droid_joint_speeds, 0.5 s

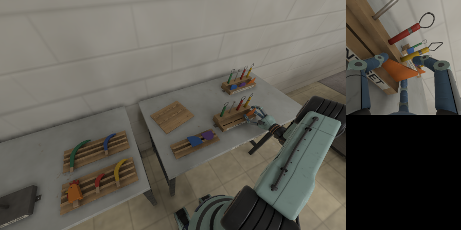R joints 71 69 86 -73 -83 84, 368 -517 71, 99 1 -12, 7 -86 51, 66, tips 0 -45 146, 27 16 144, -40 25 147. Torso joints 274. Base. Camera 43 179 720, 59 -26 -76, -40 -91 0

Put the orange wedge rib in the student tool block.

[-0.04, -0.20, 0.08, -0.19, 0.44, 0.20, 0.64, 0.000, 0.000, 0.000, 0.000, 0.000, 0.000, 0.000, 0.000, 0.000, 0.000, 0.000, 0.000, 0.000]
